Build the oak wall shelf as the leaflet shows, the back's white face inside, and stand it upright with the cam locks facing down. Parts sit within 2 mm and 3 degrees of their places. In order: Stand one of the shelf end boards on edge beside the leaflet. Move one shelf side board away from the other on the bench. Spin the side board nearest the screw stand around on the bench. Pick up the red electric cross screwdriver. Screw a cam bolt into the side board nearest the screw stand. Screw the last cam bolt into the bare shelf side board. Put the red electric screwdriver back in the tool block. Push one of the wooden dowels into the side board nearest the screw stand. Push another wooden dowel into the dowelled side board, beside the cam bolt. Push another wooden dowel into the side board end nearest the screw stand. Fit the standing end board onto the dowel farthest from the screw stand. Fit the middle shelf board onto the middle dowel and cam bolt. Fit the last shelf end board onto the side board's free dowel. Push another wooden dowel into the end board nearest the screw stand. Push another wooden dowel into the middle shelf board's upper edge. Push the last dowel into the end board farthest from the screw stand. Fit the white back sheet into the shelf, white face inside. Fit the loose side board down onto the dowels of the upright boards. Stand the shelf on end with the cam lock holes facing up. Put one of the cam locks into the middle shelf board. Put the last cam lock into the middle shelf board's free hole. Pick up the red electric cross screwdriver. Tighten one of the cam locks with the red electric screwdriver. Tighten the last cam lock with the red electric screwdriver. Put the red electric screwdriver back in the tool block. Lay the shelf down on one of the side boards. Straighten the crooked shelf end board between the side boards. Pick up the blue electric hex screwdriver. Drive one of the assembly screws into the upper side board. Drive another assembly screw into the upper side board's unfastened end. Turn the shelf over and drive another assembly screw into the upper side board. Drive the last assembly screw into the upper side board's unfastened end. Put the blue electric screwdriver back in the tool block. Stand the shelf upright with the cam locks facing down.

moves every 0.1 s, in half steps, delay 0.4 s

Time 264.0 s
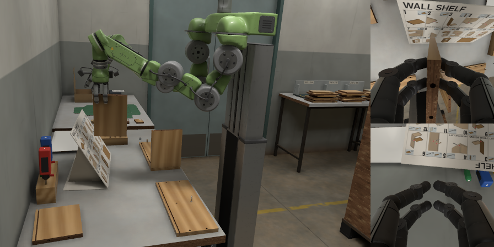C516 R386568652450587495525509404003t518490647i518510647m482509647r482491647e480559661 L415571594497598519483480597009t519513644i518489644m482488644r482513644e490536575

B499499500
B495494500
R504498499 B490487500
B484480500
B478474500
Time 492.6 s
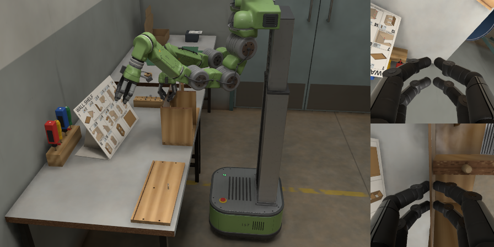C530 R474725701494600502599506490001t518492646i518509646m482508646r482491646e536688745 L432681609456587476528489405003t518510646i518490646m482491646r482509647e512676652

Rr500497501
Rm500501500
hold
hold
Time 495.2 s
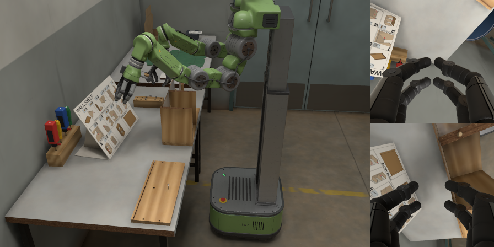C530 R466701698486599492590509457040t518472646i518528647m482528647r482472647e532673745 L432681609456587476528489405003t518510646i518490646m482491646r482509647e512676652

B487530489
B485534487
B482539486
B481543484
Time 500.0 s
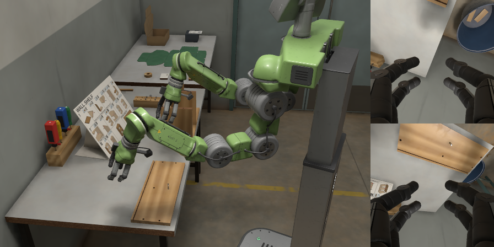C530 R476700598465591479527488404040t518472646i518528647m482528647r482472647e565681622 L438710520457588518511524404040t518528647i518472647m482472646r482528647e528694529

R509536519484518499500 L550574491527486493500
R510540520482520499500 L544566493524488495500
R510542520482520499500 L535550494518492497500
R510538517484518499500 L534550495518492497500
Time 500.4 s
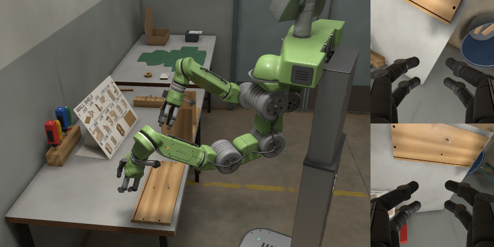C530 R477707602461588473512476404040t518472646i518528647m482528647r482472647e569688625 L445721519459587528518537409040t518528647i518472647m482472646r482528647e536700528

R507534517486516498500 L538556495521490495500
R510544520483520497500 L535554494521490495500
R512554523479524498500 L532548494516492495500
R514552522479524498500 L535550494516492495500
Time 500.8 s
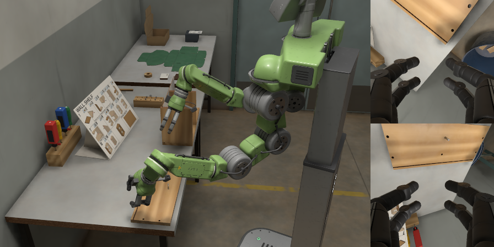C530 R478716606458585467498464407040t518472646i518528647m482528647r482472647e575694628 L454735518459583539527551418040t518528647i518472647m482472646r482528647e545707528

R512544521482522496500 L542558494521490495500
R510540517485518496500 L548562495521488495500
R509540516486518498500 L549556496519490496500
R511544519485518496500 L534534500513494498500
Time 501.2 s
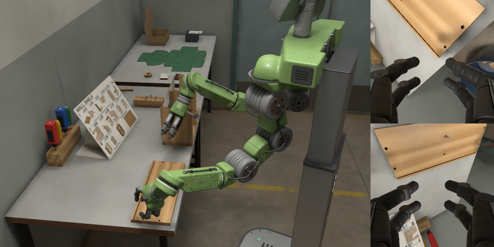C530 R479726610455581463484452414040t518472646i518528647m482528647r482472647e581701630 L461747517459578548534561429040t518528647i518472647m482472646r482528647e550711529

R512548521485520496500
R511544519485518496500
R510542517486516498500
R511546519485518496500 L503498500
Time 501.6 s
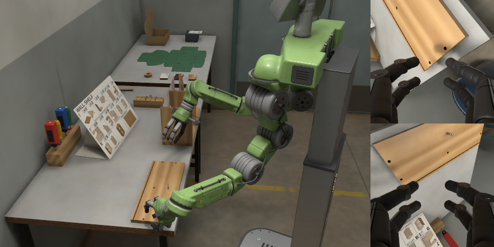C530 R481735613451578461470443424040t518472646i518528647m482528647r482472647e586706632 L470759516458571556541570442040t518528647i518472647m482472646r482528647e556715530

R514552522484522495500
R514546519485520496500
R512538516488516497500
R516538518488516497500
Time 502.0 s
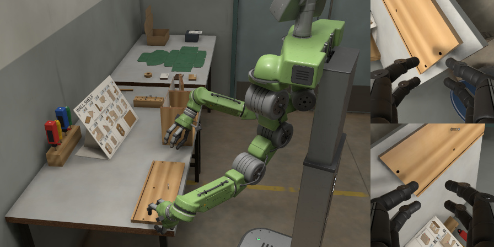C530 R483745617448575459459436435040t518472646i518528647m482528647r482472647e591710633 L472761516457570557542571444040t518528647i518472647m482472646r482528647e557715530

R520540520486516495500
R517528513
R506510505497504500500
hold
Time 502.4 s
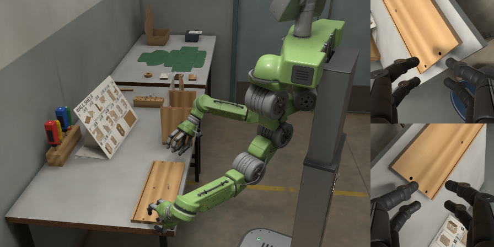C530 R485755621445572458448431449040t518472646i518528647m482528647r482472647e595713633 L472761516457570557542571444040t518528647i518472647m482472646r482528647e557715530

hold
R502506503 L502508503
R504516505 L502520506499500498500
R504522505 L501524504
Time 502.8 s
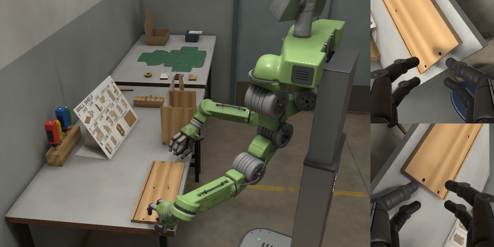C530 R488761624443571458443429458040t518472646i518528647m482528647r482472647e598715633 L472761516457570557542571444040t518528647i518472647m482472646r482528647e557715530

R503522500 L502520503
R502518496 L502516503
R501510494 L504510505
R501504494 L503504508
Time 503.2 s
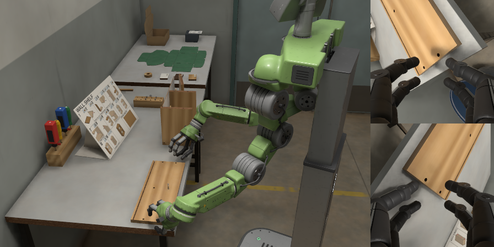C530 R488762625443571458443429458040t518472646i518528647m482528647r482472647e598715633 L472763517458571557542571443040t518528647i518472647m482472646r482528647e557716531

R503500493 L504500509
R501498492 L504500509
R500498490 L504498509
R500500490 L503498510
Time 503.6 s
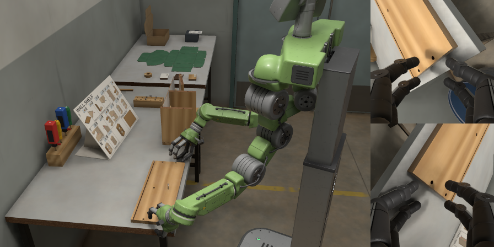C530 R487766624443571458443429458040t518472646i518528647m482528647r482472647e598716633 L472767517458571557543571443040t518528647i518472647m482472646r482528647e557717531

R500500490 L503498510
R500500490t500501500 L503498510
R502500489500500500500 L504500512
R500502490t501503500 Lt501497500
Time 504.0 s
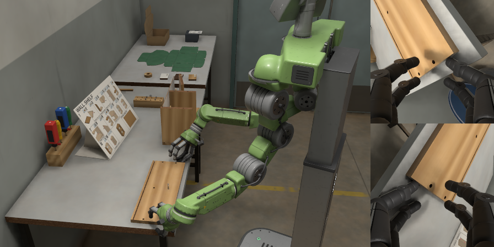C530 R487767622443571458443429458040t518472646i518528647m482528647r482472647e598717633 L472767519458571557543570443040t518528647i518472647m482472646r482528647e558717532

Rt502504500 L504504509t502495499
R501502492t502505500 Lt502494499
Rt502506500 Lt502493499
R501498492 L504500509
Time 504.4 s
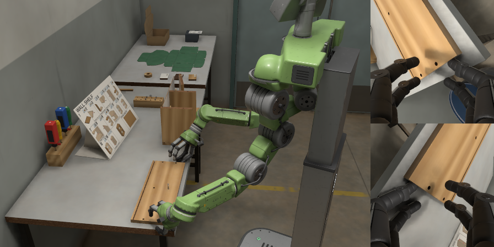C530 R487766621444571458443430457043t517469647i518528647m482528647r482472647e598716633 L472766520458571556542570442043t517532647i518472647m482472646r482528647e559717533

R501494492t503507500 L504496509t502492499
R500488493 L503488508t503491499
R498480494t503509499 L500480507t503489499
R497472492t502511498 L499472508t502487498
R495466494t502512498 L497466510t502486498
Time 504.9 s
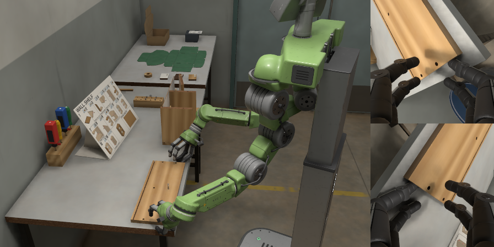C530 R487766621444572459443430456043t517469647i518528647m482528647r482472647e598716633 L472766520458572556542570442044t517532647i518472647m482472646r482528647e559717533

R491462494t502513497 L494462509t502485497
R486460495t502514497 L490462510t502484497
R484458495t501514497 L487460512t501483496
R481456494t501514497 L482458513t501483496
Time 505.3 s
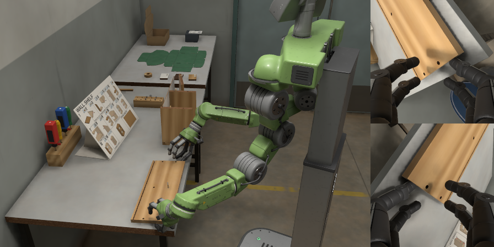C530 R487763621444572459443431456045t519467648i518528647m482528647r482472647e598715633 L472763520458572556542570442046t519534648i518472647m482472646r482528647e559716533

R479458495t501514497 L479460512t501483496
R475460496t501514497 L477460512t502483496
R470462497t501514497 L475462513t502483496
R470464497 L472464513t502483496
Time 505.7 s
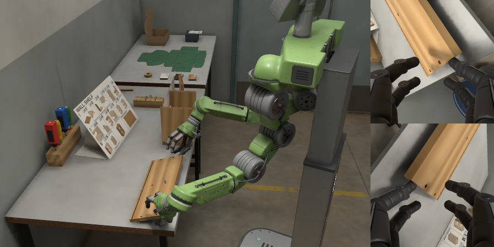C530 R484755622444572459443431456043t519469647i518528647m482528647r482472647e595713633 L469755520458572555542569441044t519532647i518472647m482472646r482528647e557714532

R469466498t502513497 L471466514
R466468497 L468468514
R464470499t502512497 L466470515
R463472500 L463472514
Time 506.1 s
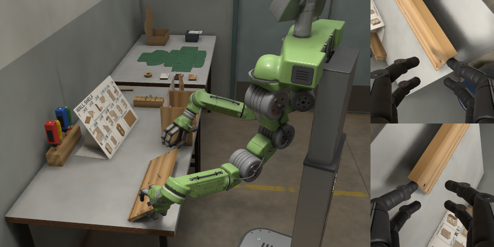C530 R479747623444572459443431455041t518471647i518528647m482528647r482472647e589710634 L464747521458572555542569441041t518529647i518472647m482472646r482528647e553711530

R460476499 L461476514
R460478499t501510497 L461478514t501487496
R462482498t501509497 L463482514t501488496
R462486498496502498500t501508498 L462486515503498498500t501489496
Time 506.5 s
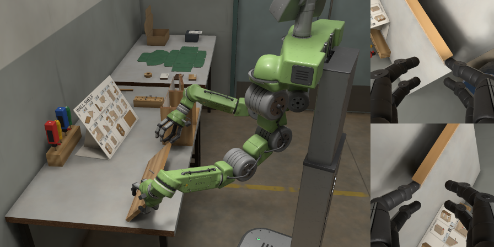C530 R472740624444572459443431456039t519473646i518528647m482528647r482472647e582706636 L457741522458572555542569441039t519527647i518472647m482472646r482528647e548708527

R457492499493502488500t501507499 L459492515502498486500t501490497
R454498499494502478500t501506499 L456496515500498476500t501492497
R457502499494502475500t501505499 L457500516500498473500t501493498
R462506498494502475500t501503500 L463504517500498476500t501494499
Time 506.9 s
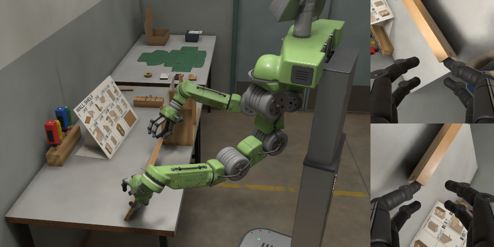C530 R463736626444572459443431456036t519476646i518528647m482528647r482472647e574702637 L448737523458572556542569442036t519524646i518472647m482472646r482528647e541705525

R470508497495502479500t501501500 L472506516499498478500t501496499
R476506495495502484500t501500501 L477506516500496483500t501497500
R484506495496504488500t501499501 L485506513501496487500t501499501
R490504493497504492500t501499501e476488500 L491506511501498492500t501500501e487492502
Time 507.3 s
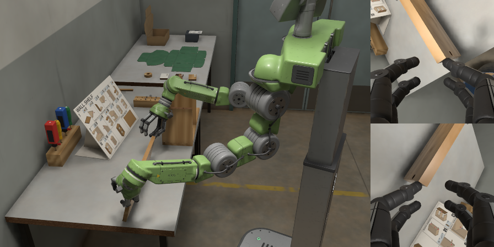C530 R455735627455578457434438457034t519478645i518528647m482528647r482472647e559691640 L440736524469578555551562441035t518523645i518472647m482472646r482528647e528698522

R497506492 L497506512t501501501
R500504493497502500500t501500501 L500504510502498499500t501501501
Lt501501501
Rt501501500
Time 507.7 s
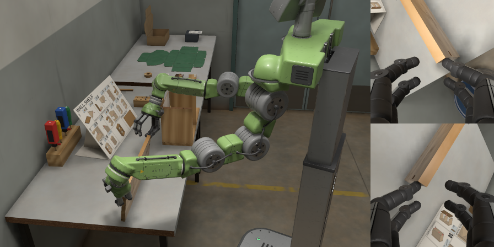C530 R449736628465582455426447459037t519475646i518528647m482528647r482472647e547681642 L434736524480582553559554440034t519522645i518472647m482472646r482528647e519691520

Rt501501500 Lt501500501
Lt501500501
hold
hold
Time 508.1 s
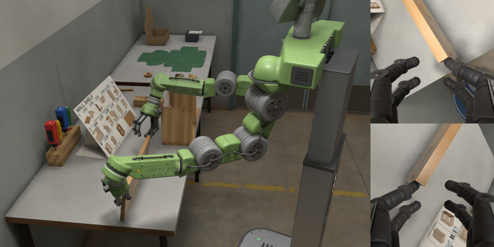C530 R449736628467583455425448459040t519472647i518528647m482528647r482472647e546680642 L434737525481583553560552440038t519526646i518472647m482472646r482528647e517691520

Rt500502500
hold
Rt500503500 Lt500498499
hold
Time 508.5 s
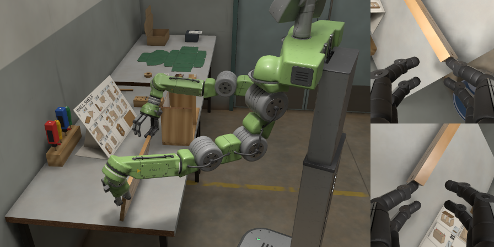C530 R449736628467583455425448459041t519471647i518528647m482528647r482472647e546680642 L434737525481583553560553440040t519528647i518472647m482472646r482528647e517691520

hold
Rt500503499
Lt500497500
R503500493 L503500508
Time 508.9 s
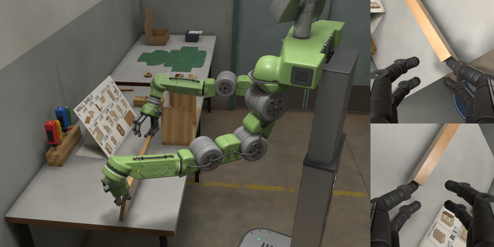C530 R449737628467583455425448460041t519471647i518528647m482528647r482472647e546681642 L434737525481583553560553440041t519529647i518472647m482472646r482528647e517691520

R501496492 L503498510
R500494490498500497500 L503496510499498496500
R499492491497500492500 L501492509500498490500t501495499
R498492494496502488500t502506499 L500492507501498487500
R500492493497502485500t502507499 L499494506499498486500
R501494494497502485500t502508499 L500494507499498486500t502492498
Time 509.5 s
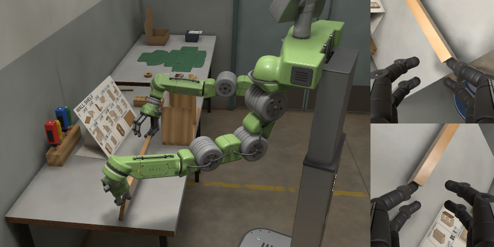C530 R449736627467583455425448460041t518470647i518528647m482528647r482472647e546681642 L434737526481583553560553440041t518530647i518472647m482472646r482528647e518691521

R503494493495502486500 L500496507499500486500t502491498
R505494494496502491500t502509499 L503496508500498490500t502490498
Rt502510498
Lt502489498
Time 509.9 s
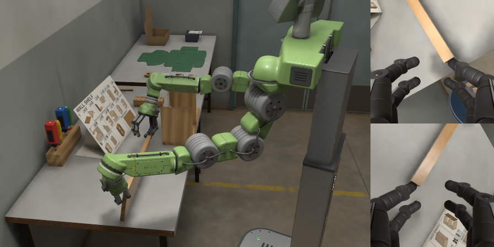C530 R448736627474585454421454460043t518469647i518528647m482528647r482472647e541674643 L433736526488585552565546439043t518532647i518472647m482472646r482528647e514687520

Rt501511498
Rt501512497 Lt501488497
Lt501488497
Rt501512497 Lt501488497
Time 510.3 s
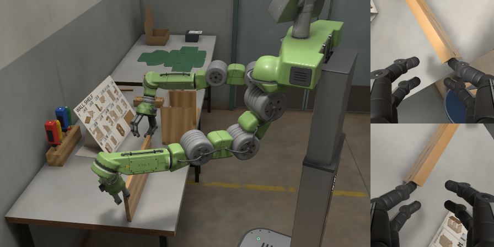C530 R448736627480586453418459460043t519469647i518528647m482528647r482472647e536668644 L433737526494586551568541439043t518532647i518472647m482472646r482528647e510684520

Rt501512497 Lt502488497
hold
Rt502512497 Lt502488497
Rt502512497 L503496508
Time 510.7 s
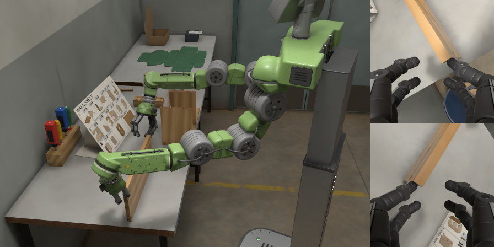C530 R448736628480586453418459460042t518470647i518528647m482528647r482472647e536668644 L433736526494586551567541439042t518530647i518472647m482472646r482528647e510684520

R505498489t502513497 L503500508t501488497
R503502490 L503502508
R503504490 L503506510
R504504492 L501506509t502488498
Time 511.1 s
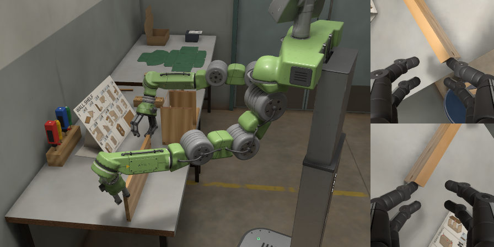C530 R448736628480586453418459460041t518471647i518528647m482528647r482472647e536668644 L433736526494586551567541438041t519529646i518472647m482472646r482528647e510683520

R505502494 L502504506
R504502495t501508499 L502504503
R503500498 L501502502
R504500499t501505499 L501500502t501494499
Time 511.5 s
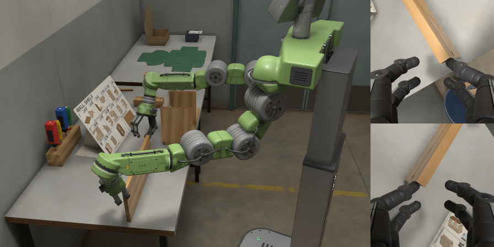C530 R448737628480586453418459460038t518474646i518528647m482528647r482472647e536668644 L433737525494586551567541438039t518528646i518472647m482472646r482528647e510684520

R504500502t501503499 L502500499
R506496508t501501500 L501496494t500498499
R509490516t500499500 L499490486t499500500
R511482522t500496501 L502482479t499504501
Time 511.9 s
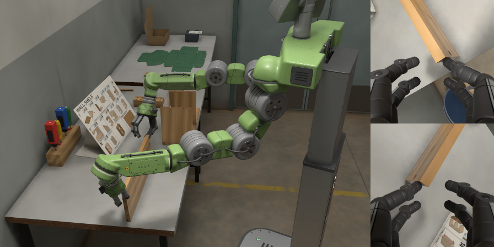C530 R448738628480586453418459460034t519477646i518528647m482528647r482472647e536668644 L433738524494586551568541439034t519523646i518472647m482472646r482528647e510684519

R510468525t499494501 L501470474t499507501
R510464525t499495501 L501464477t500507501
R511478515t499496501 L502476486
R508492504
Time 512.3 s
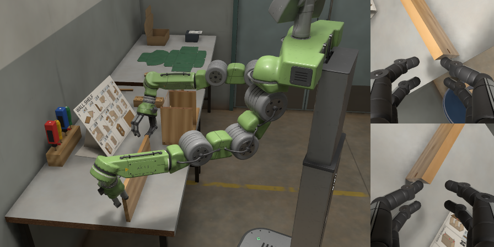C530 R448737630480586453418459461033t520479645i518528647m482528647r482472647e536668645 L432738523494585552568541440032t519520645i518472647m482472646r482528647e509683518

Rt500499500
hold
hold
hold
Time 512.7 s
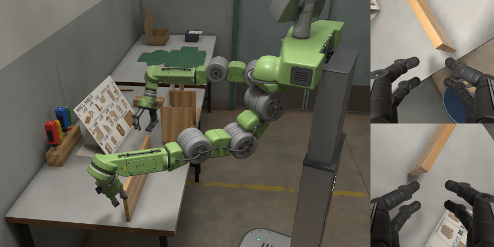C530 R449732635479586453418458461039t519473647i518528647m482528647r482472647e537665648 L432732518494585552568541440039t519527646i518472647m482472646r482528647e508679515

R510498500 L505496504
R512498499
hold
hold
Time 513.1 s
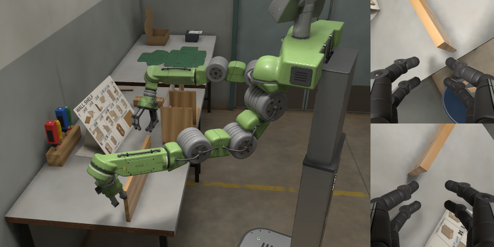C530 R449732635479586453418459461040t519472647i518528647m482528647r482472647e537665648 L432732518494585552568541440040t519528646i518472647m482472646r482528647e508679515

hold
hold
hold
hold
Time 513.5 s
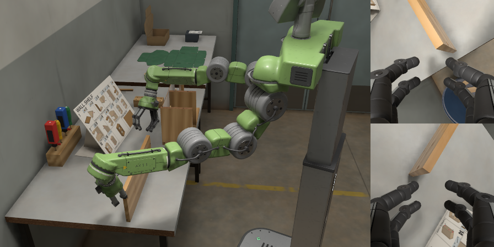C530 R449732635479586453418459461040t519472647i518528647m482528647r482472647e537665647 L432732518494585552568541440040t519528646i518472647m482472646r482528647e508679516

hold
hold
hold
hold
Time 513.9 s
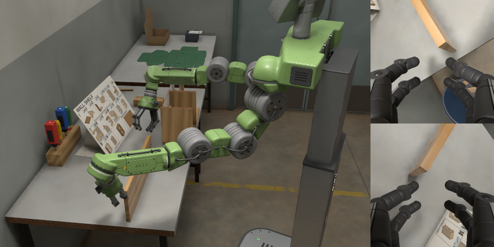C530 R449732635479586453418459461040t519472647i518528647m482528647r482472647e537665647 L432732518494585552568541440040t519528646i518472647m482472646r482528647e508679516

hold
R507494503 L505494504
R513474515508502501500 L517478507499498498500
R523452528515506504500e532528494 L531460512498494494500
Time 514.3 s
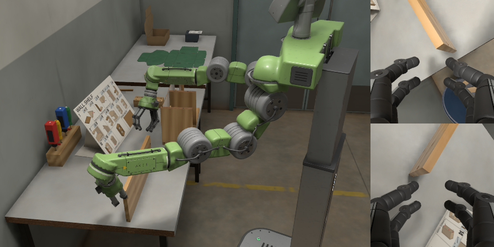C530 R449732635479586453418459461040t519472647i518528647m482528647r482472647e537665647 L432732518494585552568541440040t519528646i518472647m482472646r482528647e508679516

R531440536519508506500e524532495 L535458517499490491500e517510513
R535440541521508505500e518514497 L529464523496490491500e511514515
R528446539518506504500e512502499 L525474531493490488500e508502521
R522458534512504503500 L523476538492490486500e507494527
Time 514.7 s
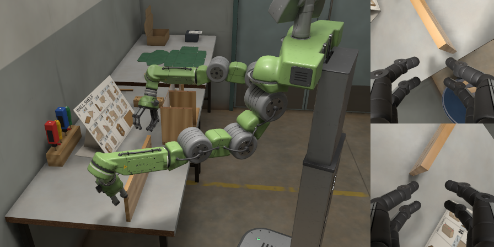C530 R450730636479587455417459461040t519472647i518528647m482528647r482472647e538664647 L433731519494586551569541440040t519528646i518472647m482472646r482528647e509678516

R527460540514506502500 L517488530495492489500
R534448554520508503500 L508492514
R537448557521506505500
R533456552518506504500 L504496499
